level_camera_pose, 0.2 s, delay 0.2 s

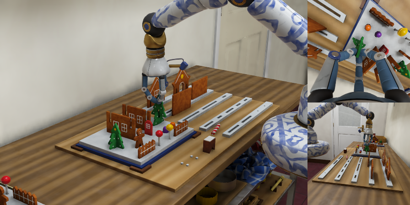R 19 493 1388, 6 100 4, -57 7 -82, 4, tips 0 -13 146, 7 5 145, -7 5 145. Camera 1397, 0 34 94, 100 -1 0
R505623597506600504443507418004t500500500i500500500m500500500

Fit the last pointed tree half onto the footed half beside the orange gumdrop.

R505628597506600504443507418000t500510495i489493493m511493493
